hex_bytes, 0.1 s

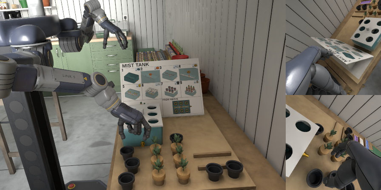R -61 442 721, 0 100 0, 100 0 -9, 64, tips 15 7 124, 24 86 125, 6 86 125, -10 41 65, -22 40 59. L -168 199 1229, 0 100 0, -92 0 40, 96, tips 15 12 123, 21 -106 124, 4 -106 125, -13 -107 122, -28 -104 102. Base. Camera 560, -2 37 93, 100 6 0

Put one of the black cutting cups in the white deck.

7147F784E80080080056C8008008008008008008008008008017F38108027F48148057FF7FF800800800000800800800800800800800800800800800800800800800800800800
